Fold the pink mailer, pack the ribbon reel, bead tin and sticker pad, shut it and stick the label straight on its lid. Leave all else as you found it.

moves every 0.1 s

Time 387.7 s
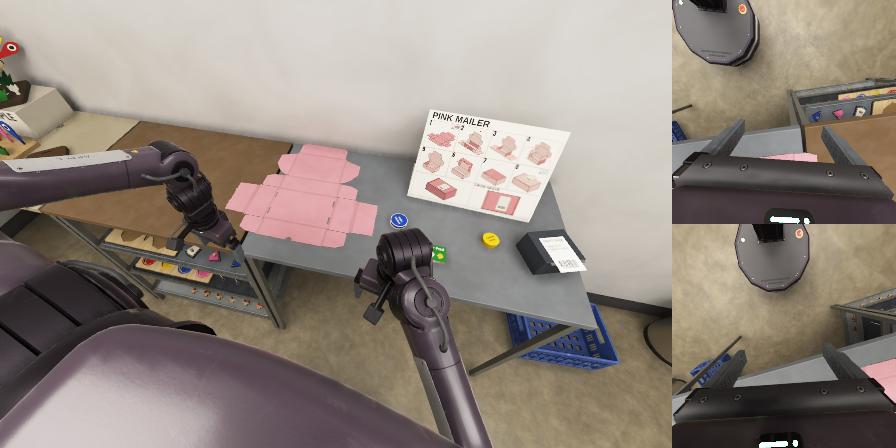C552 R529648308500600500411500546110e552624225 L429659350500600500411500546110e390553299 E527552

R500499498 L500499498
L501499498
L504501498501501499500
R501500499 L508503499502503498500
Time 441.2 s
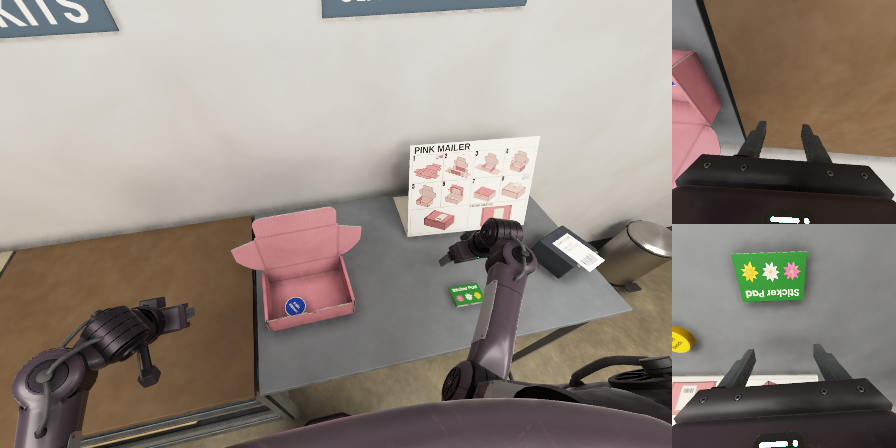C550 R595678362493596529403500477083e557625265 L412658313489587548402500478050e427621203 E488550

R553506513502500500500
R551506513
R546505511502500500500
R528502506
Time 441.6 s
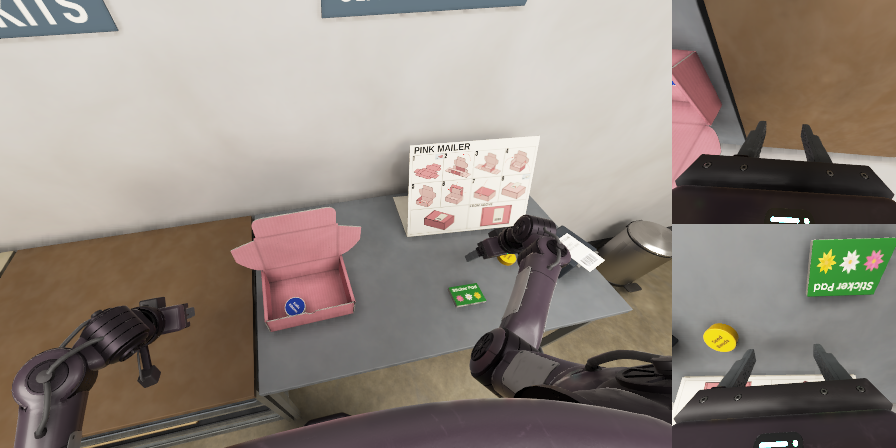C550 R615681367492595531403500477083e570620275 L412658313489587548402500478050e427621203 E488550

R509500501
hold
hold
hold
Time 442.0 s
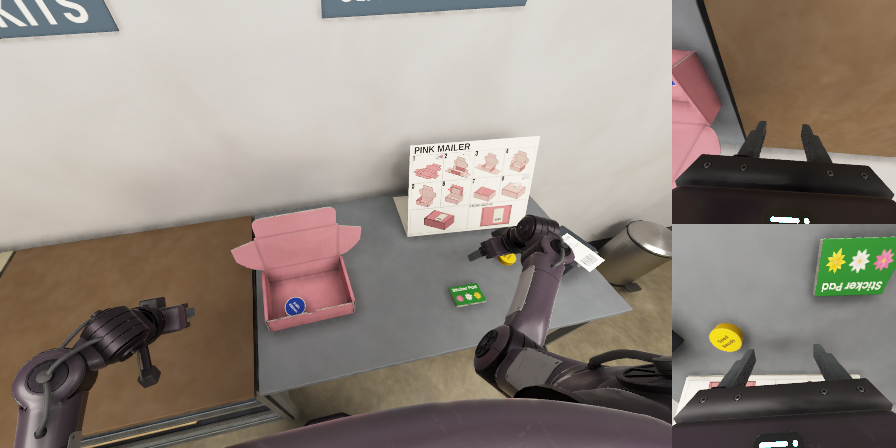C550 R616681367493595531403500477083e572619276 L412658313489587548402500478050e427621203 E488550

L500500499
hold
hold
hold
R498498498 L498500498
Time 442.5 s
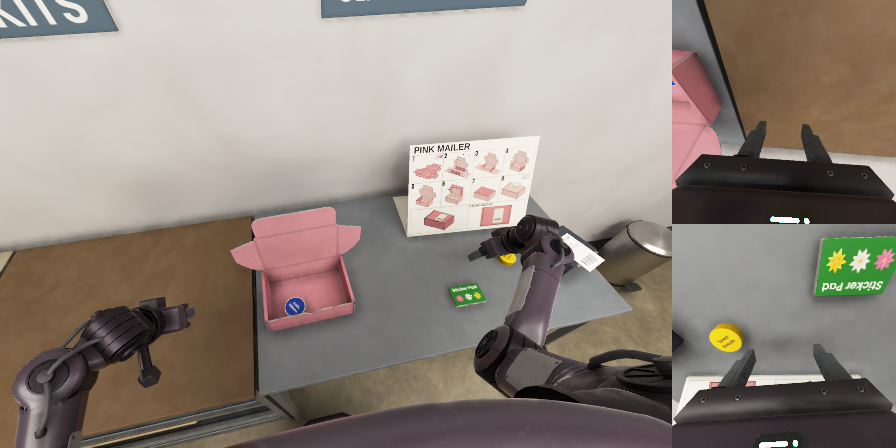C550 R616681367493595531403500477083e571619276 L412658313489587548402500478050e427621203 E488550

hold
hold
R499499499
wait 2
B500496500
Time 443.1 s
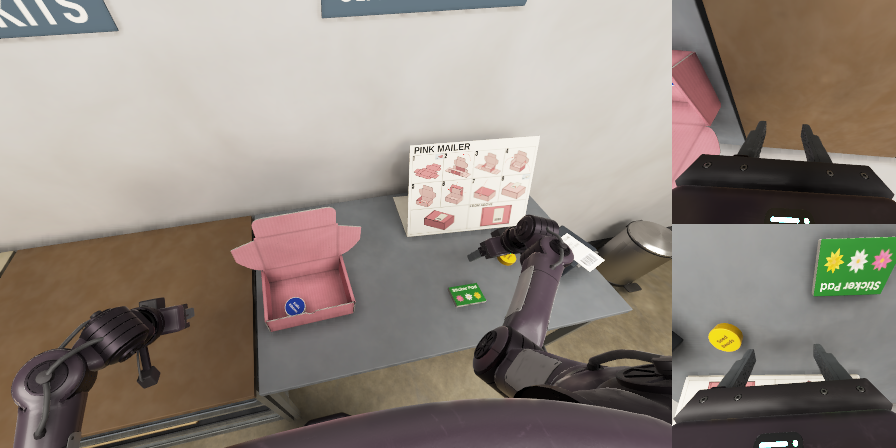C550 R615681367493595531403500477083e571619276 L412658313489587548402500478050e427621203 E488550

B500486500
B500472500
B500460500
B500455500
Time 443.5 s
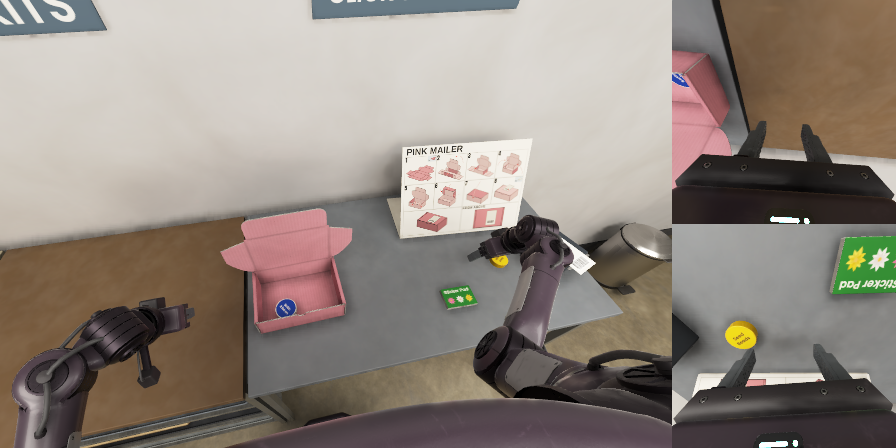C550 R617680368493595531403501477083e574619277 L414659313489587548402500478050e429621203 E488550

B500458500
B500467499
B500481500
hold
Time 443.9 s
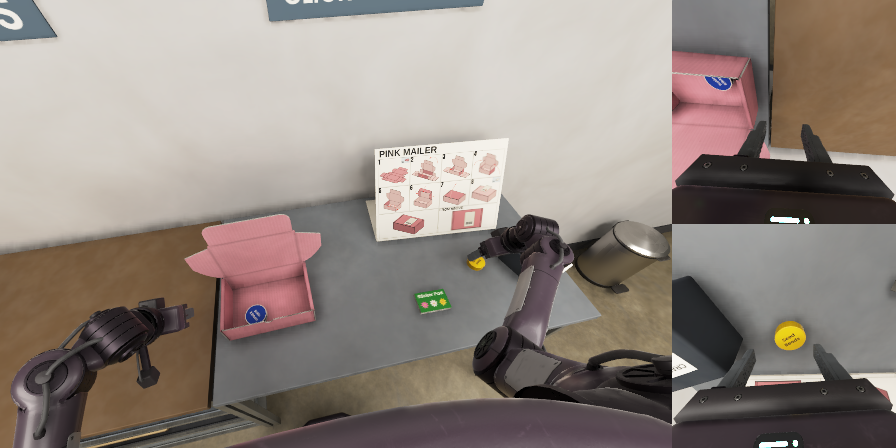C550 R614682367492595531403499477083e567619275 L410658313488587548402499478050e423621202 E488550

hold
hold
hold
hold
